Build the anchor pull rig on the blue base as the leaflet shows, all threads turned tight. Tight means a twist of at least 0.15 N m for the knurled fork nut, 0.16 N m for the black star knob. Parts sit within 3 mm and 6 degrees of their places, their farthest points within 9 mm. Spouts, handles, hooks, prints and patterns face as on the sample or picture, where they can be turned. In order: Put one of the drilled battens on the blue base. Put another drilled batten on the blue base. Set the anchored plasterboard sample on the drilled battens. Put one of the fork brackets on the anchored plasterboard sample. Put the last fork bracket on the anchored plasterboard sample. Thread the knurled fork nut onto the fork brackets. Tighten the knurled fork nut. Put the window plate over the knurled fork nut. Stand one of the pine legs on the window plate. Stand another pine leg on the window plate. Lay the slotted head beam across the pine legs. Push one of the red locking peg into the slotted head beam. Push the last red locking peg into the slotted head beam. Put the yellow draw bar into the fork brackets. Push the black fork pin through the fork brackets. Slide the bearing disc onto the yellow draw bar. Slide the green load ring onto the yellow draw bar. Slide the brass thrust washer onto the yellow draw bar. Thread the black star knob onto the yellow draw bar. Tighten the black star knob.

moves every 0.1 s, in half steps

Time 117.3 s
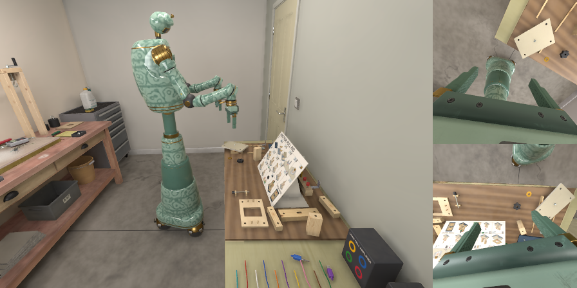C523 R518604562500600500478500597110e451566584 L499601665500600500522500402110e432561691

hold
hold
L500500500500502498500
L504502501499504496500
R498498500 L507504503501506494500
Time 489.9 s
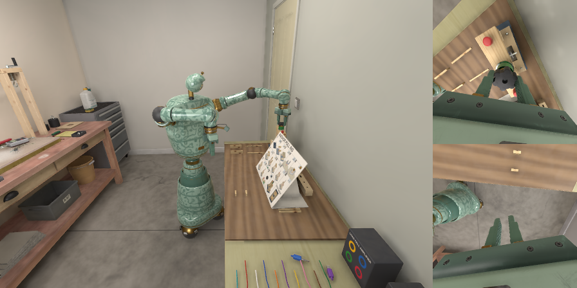C523 R487622497499600500529500404017e419569521 L617626615501600500566499425044e568574669

L500500502500506500500
L500500502500514500500
L500500502500512500500
hold
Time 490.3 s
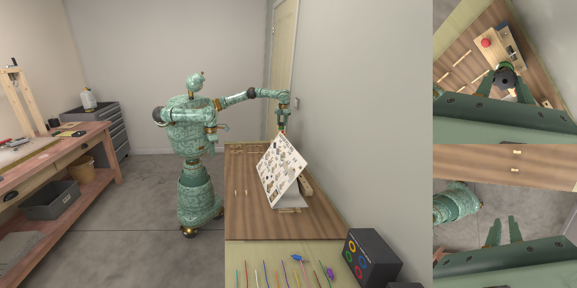C523 R487622497499600500529500404017e419569521 L617626615501600499561499421044e568574669

hold
L500500500500500500531
hold
hold
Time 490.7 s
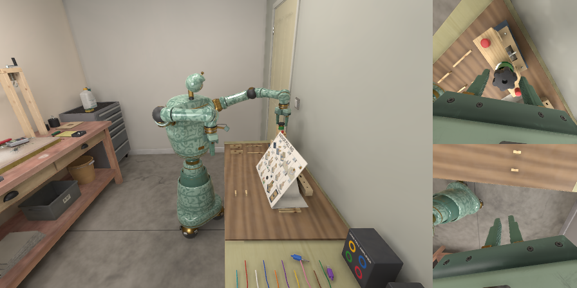C523 R487622497499600500529500404017e419569521 L617626615501600499560499420064e568574669

hold
hold
hold
L498496502
L498478502
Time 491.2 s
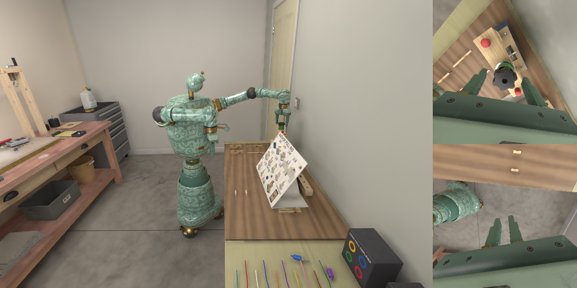C523 R487622497499600500529500404017e419569521 L617625615501600499560499420075e568574669

L498460506
L493452528
L489452560e497488554
L486464592e494500586
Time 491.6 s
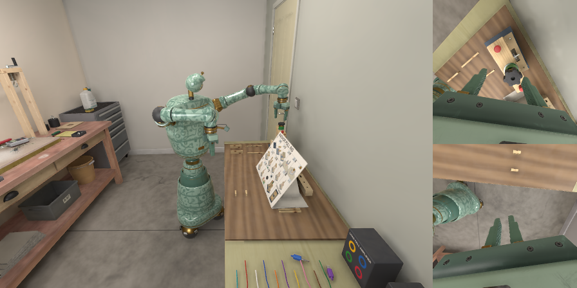C523 R487622497499600500529500404017e419569521 L615615624501600499560499420075e567570675

L481476610e492516602
L479482610502500500500e486526600
L482484598e484528582
L486488572e487522556
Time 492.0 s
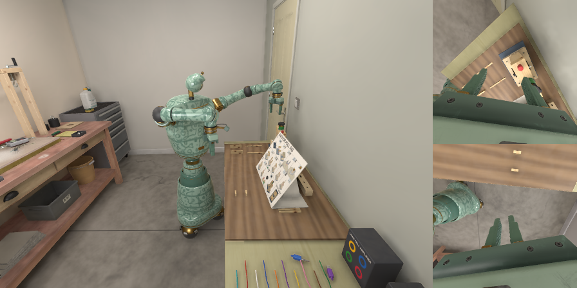C523 R487622497499600500529500404017e419570521 L612611646501600499561499420075e564575697

L491492546
L495496524
hold
hold
